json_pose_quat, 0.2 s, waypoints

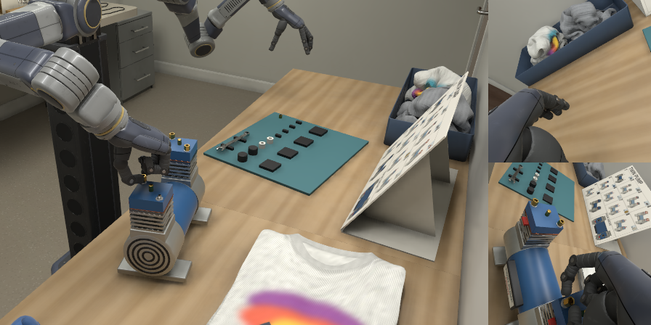R 429 -469 978, 0 0 -100, 50 86 0, 0, tips 8 36 106, 27 55 108, 7 44 71, -10 40 63, -22 39 56. L 374 447 975, 0 0 -100, -97 -26 0, 96, tips 15 12 123, 21 -106 124, 4 -106 125, -13 -107 122, -28 -104 102. Base. Camera 857 -1070 1425, -33 81 -49, 91 40 5
{"right": {"position": [0.429, -0.469, 0.978], "rotation": [0.002, -0.260, -0.966, 0.000], "gripper": 0.000, "thumb": [0.008, 0.036, 0.106], "index": [0.027, 0.055, 0.108], "middle": [0.007, 0.044, 0.071], "ring": [-0.010, 0.040, 0.063], "little": [-0.022, 0.039, 0.056]}, "left": {"position": [0.374, 0.447, 0.975], "rotation": [0.001, -0.793, 0.609, -0.001], "gripper": 0.096, "thumb": [0.015, 0.012, 0.123], "index": [0.021, -0.106, 0.124], "middle": [0.004, -0.106, 0.125], "ring": [-0.013, -0.107, 0.122], "little": [-0.028, -0.104, 0.102]}, "base": [0.000, 0.000, 0.000]}

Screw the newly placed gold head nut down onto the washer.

{"right": {"thumb": [0.016, 0.041, 0.104], "index": [0.022, 0.049, 0.106], "middle": [0.007, 0.044, 0.070], "ring": [-0.010, 0.040, 0.062]}, "left": {"rotation": [0.003, -0.790, 0.613, 0.000]}}
